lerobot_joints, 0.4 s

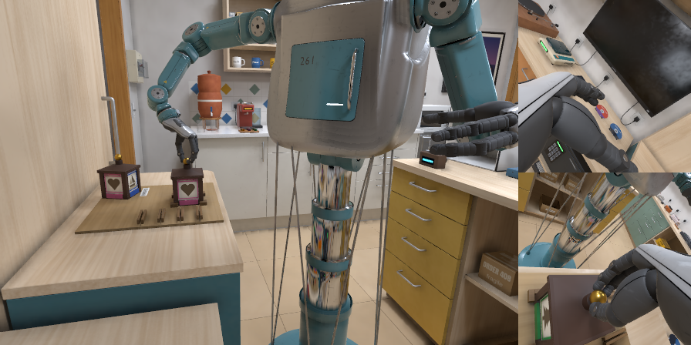R joints -7 92 -39 98 -47 53 58, 207 -434 156, 1 0 -100, -15 99 0, 15, tips 14 31 123, 24 60 125, 7 62 124. L joints -23 14 40 121 94 -68 28, 327 307 326, 29 -95 -15, -94 -31 16, 96, tips 15 12 123, 21 -106 124, 4 -106 125. Torso joints 528. Base. Camera 834 395 375, -75 -62 -25, -64 77 1
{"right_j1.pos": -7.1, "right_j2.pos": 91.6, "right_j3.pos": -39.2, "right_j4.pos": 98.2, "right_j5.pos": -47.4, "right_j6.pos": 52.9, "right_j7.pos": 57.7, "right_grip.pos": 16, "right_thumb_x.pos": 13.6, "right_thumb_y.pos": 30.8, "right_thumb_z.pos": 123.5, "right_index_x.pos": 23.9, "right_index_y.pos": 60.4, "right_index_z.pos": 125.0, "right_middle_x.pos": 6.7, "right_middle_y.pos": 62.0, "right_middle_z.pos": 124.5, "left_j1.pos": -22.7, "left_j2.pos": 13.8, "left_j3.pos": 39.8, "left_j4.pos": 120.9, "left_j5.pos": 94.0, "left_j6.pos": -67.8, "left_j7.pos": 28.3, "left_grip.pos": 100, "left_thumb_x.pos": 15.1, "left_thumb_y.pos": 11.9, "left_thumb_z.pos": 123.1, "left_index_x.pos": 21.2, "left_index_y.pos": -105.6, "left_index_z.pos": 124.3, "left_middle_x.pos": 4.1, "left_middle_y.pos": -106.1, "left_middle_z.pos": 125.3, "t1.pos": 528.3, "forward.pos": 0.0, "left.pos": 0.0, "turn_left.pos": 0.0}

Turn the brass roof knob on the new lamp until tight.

{"right_j1.pos": -9.4, "right_j2.pos": 97.3, "right_j3.pos": -46.8, "right_j4.pos": 101.3, "right_j5.pos": -26.0, "right_j6.pos": 36.3, "right_j7.pos": 55.6, "right_grip.pos": 0, "right_thumb_x.pos": 19.2, "right_thumb_y.pos": 47.9, "right_thumb_z.pos": 118.3, "right_index_x.pos": 22.1, "right_index_y.pos": 51.8, "right_index_z.pos": 121.9, "right_middle_x.pos": 6.1, "right_middle_y.pos": 54.1, "right_middle_z.pos": 121.5, "left_j1.pos": -22.6, "left_j2.pos": 13.8, "left_j3.pos": 39.6, "left_j4.pos": 121.0, "left_j5.pos": 93.7, "left_j6.pos": -67.7, "left_j7.pos": 28.5, "left_grip.pos": 100, "left_thumb_x.pos": 15.1, "left_thumb_y.pos": 11.9, "left_thumb_z.pos": 123.1, "left_index_x.pos": 21.2, "left_index_y.pos": -105.6, "left_index_z.pos": 124.3, "left_middle_x.pos": 4.1, "left_middle_y.pos": -106.1, "left_middle_z.pos": 125.3, "t1.pos": 528.1, "forward.pos": 0.0, "left.pos": 0.0, "turn_left.pos": 0.0}
